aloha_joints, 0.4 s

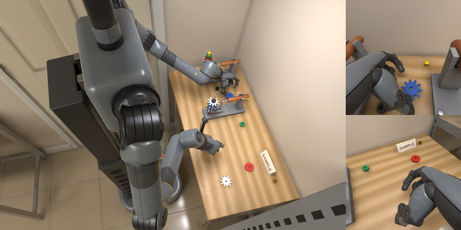R joints -13 41 -56 111 -24 -55 139, 364 -123 88, 23 53 -82, 62 -73 -30, 17, tips 17 23 108, 26 69 109, 6 44 75, -13 40 67. L joints 18 28 -52 70 -2 -32 97, 589 143 46, 11 -40 -91, -92 -39 6, 34, tips 17 -12 111, 27 -81 112, 6 -44 75, -13 -40 66. Torso joints 932. Base. Camera 72 -495 1129, 13 47 -87, 95 -30 -2
[0.310, 0.491, -0.908, 1.216, -0.042, -0.558, 1.700, 0.35, 0.017, -0.012, 0.111, 0.027, -0.081, 0.112, 0.006, -0.044, 0.075, -0.013, -0.040, 0.066, -0.226, 0.722, -0.980, 1.934, -0.418, -0.966, 2.418, 0.17, 0.017, 0.023, 0.108, 0.026, 0.069, 0.109, 0.006, 0.044, 0.075, -0.013, 0.040, 0.067, 0.932, 0.000, 0.000, 0.000]

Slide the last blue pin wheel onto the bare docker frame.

[0.293, 0.333, -0.836, 1.060, -0.261, -0.621, 1.914, 0.36, 0.017, -0.012, 0.112, 0.027, -0.081, 0.112, 0.006, -0.044, 0.076, -0.013, -0.040, 0.066, -0.226, 0.722, -0.980, 1.934, -0.418, -0.966, 2.418, 0.18, 0.017, 0.023, 0.108, 0.026, 0.069, 0.109, 0.006, 0.044, 0.075, -0.013, 0.040, 0.066, 0.932, 0.000, 0.000, 0.000]
